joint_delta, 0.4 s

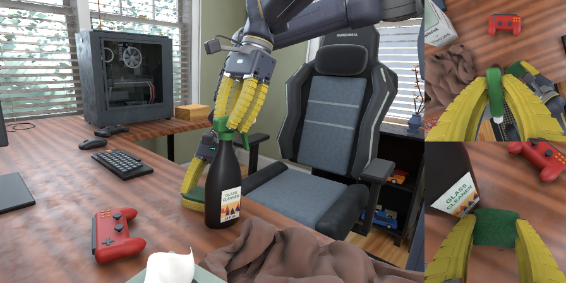R joints 69 53 -114 103 -143 24 25, 561 -244 17, 40 44 -81, 74 -67 0, 73. L joints 89 -7 -102 93 103 -105 150, 529 -160 225, 33 9 -94, 24 -97 0, 24. Camera 729 346 355, -29 -91 -29, -95 30 3

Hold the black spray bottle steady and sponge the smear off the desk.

R515523470495534461481499 L499499500498499500499492
